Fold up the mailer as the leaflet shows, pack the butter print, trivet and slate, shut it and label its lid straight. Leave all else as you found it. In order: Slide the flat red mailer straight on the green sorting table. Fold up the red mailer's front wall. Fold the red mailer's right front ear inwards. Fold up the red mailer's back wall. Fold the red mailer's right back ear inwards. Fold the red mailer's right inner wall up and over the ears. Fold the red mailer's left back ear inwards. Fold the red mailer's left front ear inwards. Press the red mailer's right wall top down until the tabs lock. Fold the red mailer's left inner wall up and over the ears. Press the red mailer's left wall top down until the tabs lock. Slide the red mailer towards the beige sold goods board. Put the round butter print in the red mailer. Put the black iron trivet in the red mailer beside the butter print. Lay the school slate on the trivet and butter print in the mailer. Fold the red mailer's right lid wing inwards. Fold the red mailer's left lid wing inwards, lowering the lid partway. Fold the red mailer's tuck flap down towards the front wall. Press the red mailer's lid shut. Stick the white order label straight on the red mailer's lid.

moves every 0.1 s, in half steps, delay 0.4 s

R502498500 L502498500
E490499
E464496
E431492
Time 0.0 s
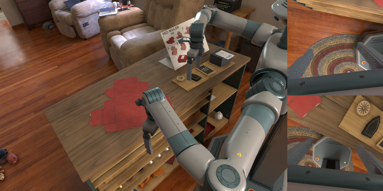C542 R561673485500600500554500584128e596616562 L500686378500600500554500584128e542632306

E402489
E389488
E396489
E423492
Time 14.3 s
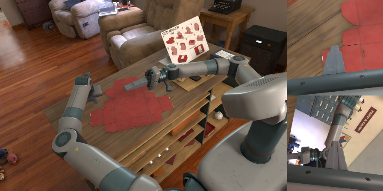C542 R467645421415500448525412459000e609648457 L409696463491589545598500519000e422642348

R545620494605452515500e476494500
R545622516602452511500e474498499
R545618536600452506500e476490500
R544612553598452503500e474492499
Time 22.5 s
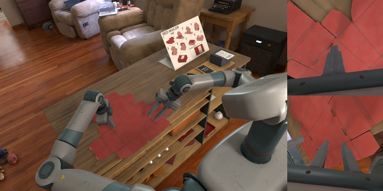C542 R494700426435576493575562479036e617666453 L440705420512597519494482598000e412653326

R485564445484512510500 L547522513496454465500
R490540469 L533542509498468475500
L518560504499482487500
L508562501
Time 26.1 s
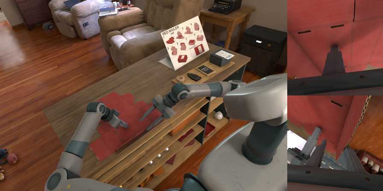C542 R481700417429566475559536428049e610678449 L456713426537588530438499578000e414667323

R458512553471498482500
R456522554483500490500
R461530548493500497500
R469538539
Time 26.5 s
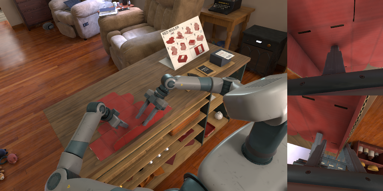C542 R476701423440568458563509423049e599675450 L456713426537588530438499578000e414667323

R476542533
R476548533
R481548528
hold
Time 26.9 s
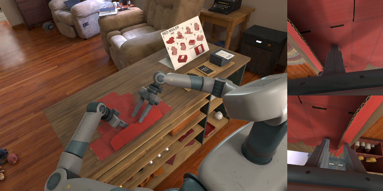C542 R471704430444567452565499424050e592674449 L456713426537588531438499578000e414667323

hold
hold
R491534516
hold
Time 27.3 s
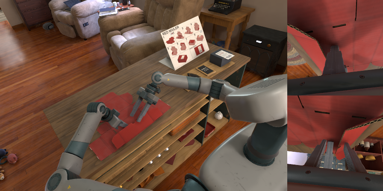C542 R469706432444565449566497425052e587675448 L456713426536588531438498578000e414667323

hold
hold
hold
hold
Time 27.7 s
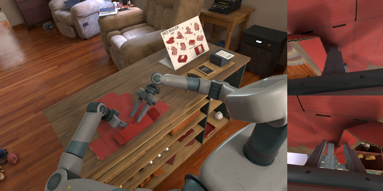C542 R468708433444566449565497424050e587676447 L456713426537588531438499578000e414667323

hold
R518486484506500501500
R540454461506498501500
R572432447503498503500
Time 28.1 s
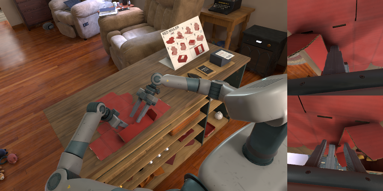C542 R468708433444566450565498424050e587676447 L456713426537588531438499578000e414667323

R596422449498498510500
R615428469491498516500
R627436487485498518500
R635452493483498519500
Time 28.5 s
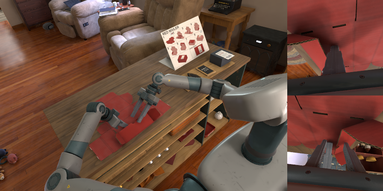C542 R472703429444566451565499424049e592675449 L456713426537588530438499578000e414667323

R641472489484498517500
R646488483484498517500
R643504479486498516500
R616538482488498512500
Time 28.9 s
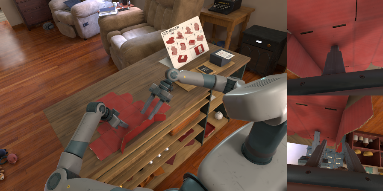C542 R488694426439560448565501424049e608675450 L456713426537588530438499578000e414667323

R579574485491498509500
R534600498
R499602517e497542477
R472576538e462530496
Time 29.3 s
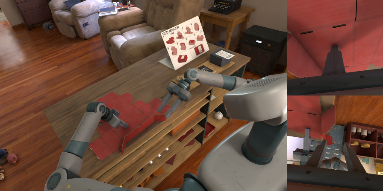C542 R513693423433549443565501424049e639680444 L456713426537588530438499578000e414667323

R453548555
R442518566
R435504565
R425500545
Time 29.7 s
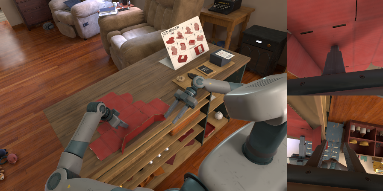C542 R517706424433545442566501425049e643685440 L456713426537588530438499578000e414667323

R418498522
R414498492
R417496469
R427494447
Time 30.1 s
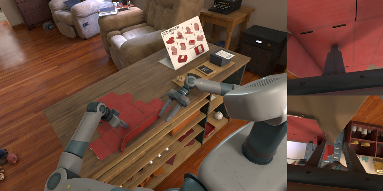C542 R506710435433545441566500425049e629688442 L456713426537588530438499578000e414667323

R439494435
R460496447
hold
hold
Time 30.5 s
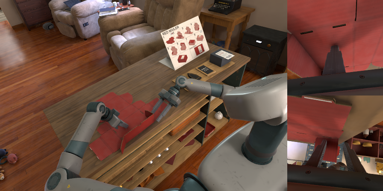C542 R494710433433546441566500425049e620689443 L456713426537588530438499578000e414667323

R499498497500500500471
hold
hold
R500500500
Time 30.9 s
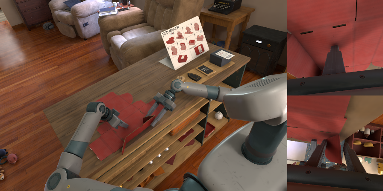C542 R488709425433546442566501425049e615690443 L456713426537588530438499578000e414667323

R500500500500500500490
R500500500500500500490
R501500498498500499495
R501500498498500499495
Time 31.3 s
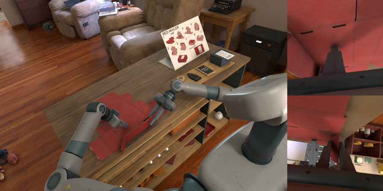C542 R488709425433546442566501425020e614690443 L456713426537588530438499578000e414667323

hold
R501500498
hold
hold
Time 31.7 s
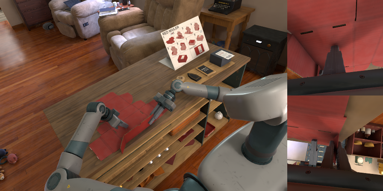C542 R488709425432546443565501424008e615690443 L456713426537588530438499578000e414667323

L481484483495498496500
L459450470494494489510
L431432462489484475507
L417426465486476463511
L411444468482472452500e486480474
L409456472479470449517e492490483
L410460477480470447500e496494494
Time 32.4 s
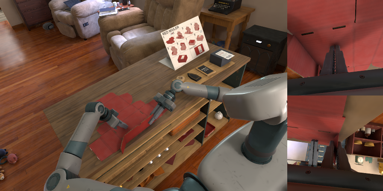C542 R488709425433545442565500424008e615690443 L454712424539588529437502578010e413666322

R501498498 L411462477480468447516
R503492499499500506500 L410462477480468447500
R504482500497500512500 L411462479480468447516
R506470501496500518500 L418462483479468449500
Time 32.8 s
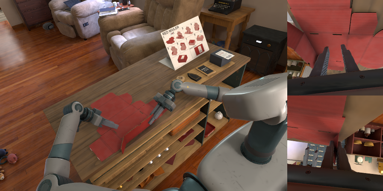C542 R488709425433545442565500424008e615690443 L439701419556578528429528565036e410662316

R508462501495500522500 L428462489479468449511
R510458502493500525500 L445466499479468449500
R512460503493500525500 L459468508480468447500
R513462506491502525500 L473470516480468447500
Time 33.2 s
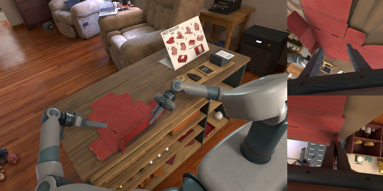C542 R488708425431543441565502424008e616691442 L424695415572561532432556548068e410662317

R511468505493502521500 L480470520480470452500
R507478503 L489478515485478465500
hold
R503494499
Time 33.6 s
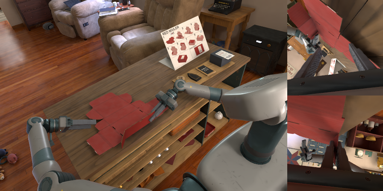C542 R489702426426532440565507424008e619695440 L414690415581543539445579529079e412662322

hold
R503498499499500502500
R503498499
hold
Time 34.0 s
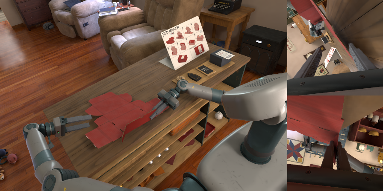C542 R490698427424525440564510424008e620697438 L412687418583531546458589517079e413664323

L511510505497500497500
L527532519487496490500
L549546538484496486500
L569546556487496490500
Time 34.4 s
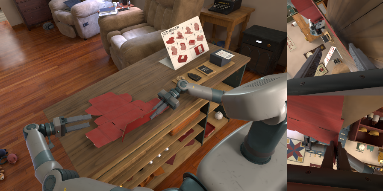C542 R490698427424525440564510424008e620697438 L412687418583530546459590516079e413664323

L583536568
L590528574e527526537
L591526574e528522539
L593526575
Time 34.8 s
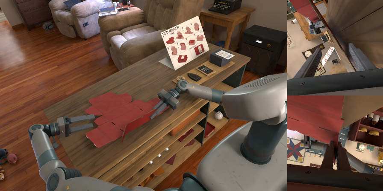C542 R490698427424525440564510423008e620697438 L417693423584528546464593509079e416668326

L579518562506502505481
R501498498 L555502538519504515500
R501500498 L528488515530508525460
R500500496500500500500 L513480499538510528470
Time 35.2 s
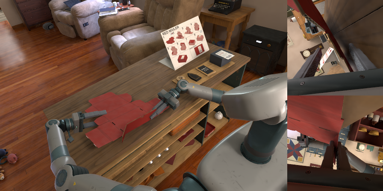C542 R490698427424524440564510423008e620697438 L432698435584528546464593508079e420672332

R499502497501500498500 L510480493540510529472
R499504497502500496500 L511484494541510530500
R499504497502500495500 L510490493541510530495
R497506497502500495500 L509496491541510530495
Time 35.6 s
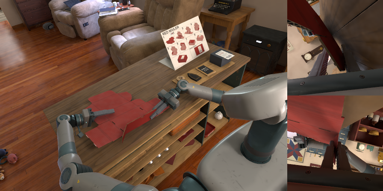C542 R490698427424524440564510424008e620697438 L438698440583531546455587522030e420674332

R500508496501498494500 L506498487542508528500
R500510496501498494500 L505504485542508528500
R498512495501498492500 L505506485545508527500e496520470
R498512495502498490500 L505510485545508527500
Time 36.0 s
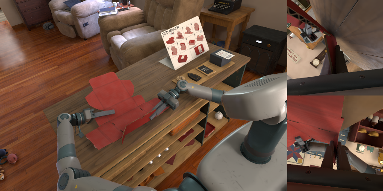C542 R490700427424527441563510423008e620696439 L440696439581533549445572543004e419675328

R498514495502498490500 L505512485546508525500
R497514497502498490500 L506516483546508525500
R497518497503498488500 L506520483546508525500
R499518497503498488500 L506522481548506524500
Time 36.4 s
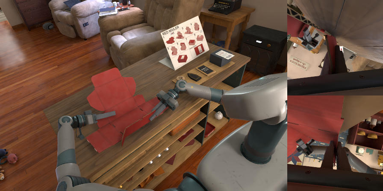C542 R489702426426532441564507424008e619694440 L441697437578532553438552559003e418679321

R498522495502498486500 L505528480549506522500
R497524497504498482500 L505534478552504521500
R499524497503498484500 L504530482545504518500
L504520486
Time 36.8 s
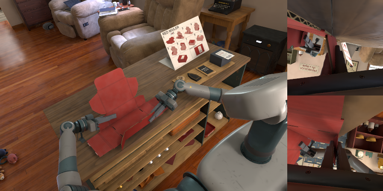C542 R488705426429538441565505424008e617692441 L442700435576529559435527571003e419685315

R503506499
L502500496
hold
hold
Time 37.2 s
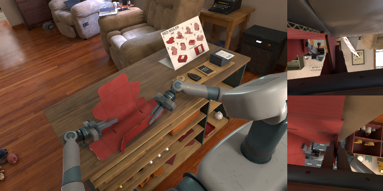C542 R488708425432544442565501424008e615691443 L442705432574522564434504575004e422692310

R516492523
R531478547503500497528
R549460566
R560444567503500499517
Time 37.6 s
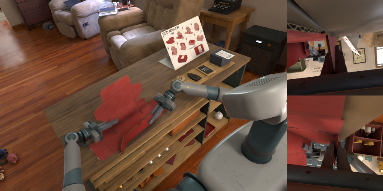C542 R488708425432544441565500424008e615690443 L443705432573522565434500575003e423694308

R560438560500500500500
R553440563500502500505
R535462588500508500500 L501498498502502501500
R513490616500512500503
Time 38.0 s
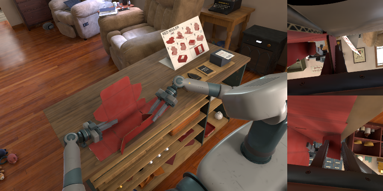C542 R493704434432546442565500424040e618686445 L442705432574521564434500575003e423694309

R495514636500516500500 L501498498
R479528642500516500500
R458534637500518500500
R436540627501518498500
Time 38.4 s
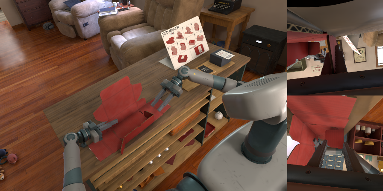C542 R500697447431546444563501422048e622681447 L442705432574521564435500576003e423694309

R417544616501518498500
R405546598503518499503
R401538543
R407528482503506499500
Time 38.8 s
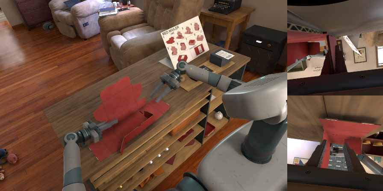C542 R495702470426545450556500417048e610679449 L442705432574521564435500576003e423694309

R446516436503494499500
R489510414503486499500
R512504406502478501500
R507500402500474500500
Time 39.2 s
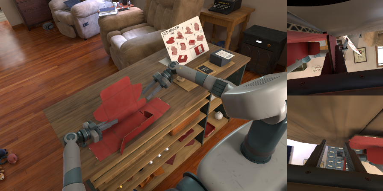C542 R480708480423545455550500413051e591676448 L442705432574521564435500576003e423694309

R481498406498474499500
R457494415500480500497
R436492427
R429492444
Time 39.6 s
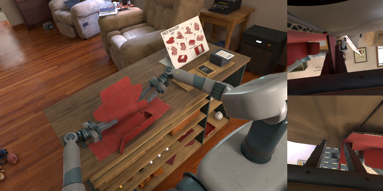C542 R478710466428546448558501419051e593680447 L442705432574522563435500576003e423694309

R446494464
R469496481
hold
R499498497499500502472
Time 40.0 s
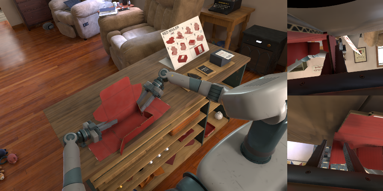C542 R471710455433546442565500424048e588681446 L442705432574521564435500576003e423694309

hold
hold
hold
hold
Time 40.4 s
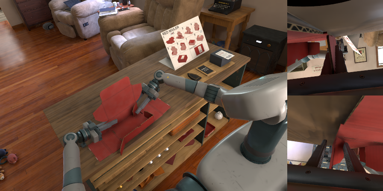C542 R465709451433546442565500424039e583680444 L442705432574521564435500576003e423694309

R502498501500500500480
hold
hold
hold
hold
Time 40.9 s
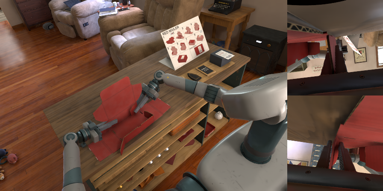C542 R465709451433545442566500425008e582681444 L442705432574521564435500576003e423694309

hold
hold
hold
R529484509500504500530
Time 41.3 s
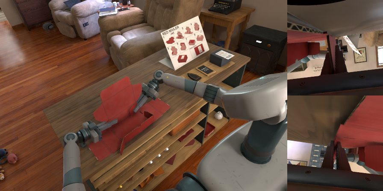C542 R466709451433545441567500425007e582680444 L442705432574521564435500576003e423694309

R553470518500504500534
R573454533
R573444542502500501503
R568436548505496502500 L503498499
R565436551510492507494
R566452543521482516500
R568474535535472525495
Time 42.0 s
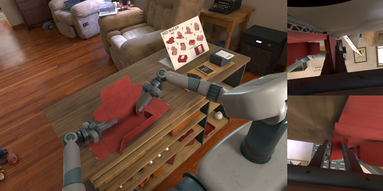C542 R473705455432546442565500424044e591679447 L442705432574521564435500576003e423694309

R567492526543466531500
R566500523549462533494
R565504521549462533500
R565506521551462534494
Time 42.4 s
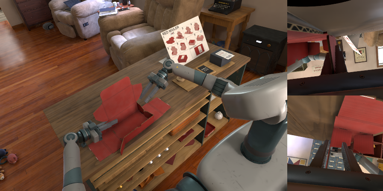C542 R483696463433547442569509428033e596674450 L442705432574521564435500576003e423694309

R563506520551462534500 L501492498503500497500
R565506521551460534495 L499486497504500495500
R565504521549460533500 L500478496508500493500
R563506520549460533494 L498474495511500490500
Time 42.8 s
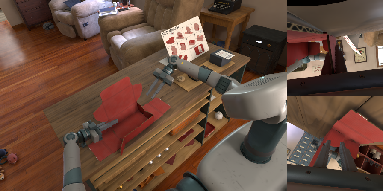C542 R494696467437550441577539450021e602673451 L442705432574521564435500576003e423694309

R563506522549462533500 L496472494512500488500
R563504522551462534500 L496474494512500488500
R564504523551462534500 L495478496509500491500
R562508519550462531491 L498480495508500493500
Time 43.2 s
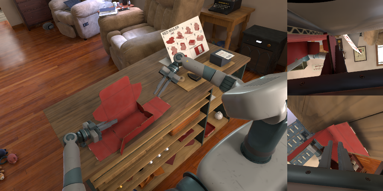C542 R504697470439555443575563481009e608673451 L442703432575518564435500576003e423694309

R546530510544466529500
R521550497537472525500
R480562467524480515500
R446556445512490508500 L500498500
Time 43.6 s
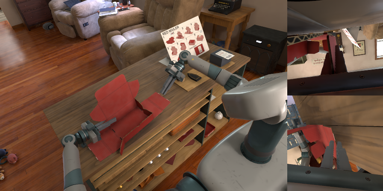C542 R514698474440559446562577516000e615673451 L441700431576510565435500576003e424696309

R443536446 L502506501498500504500
R465520466502500501500 L504514502495500506500
L507522503492500512500
L507526503492500514500
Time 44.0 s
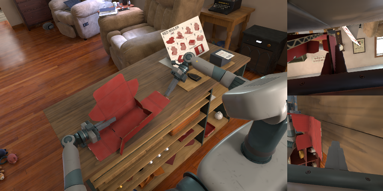C542 R517706473440562448548579539000e617678449 L441699431576509565435500576003e424696309

L507526503492500512500
L505522502493500510500
L504516500
hold
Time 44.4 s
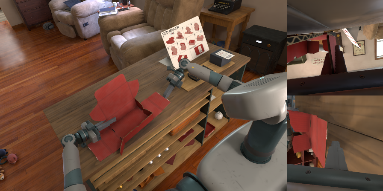C542 R511710468441562449547578541000e615681448 L442701431575514564435500576003e424695309

hold
hold
hold
hold
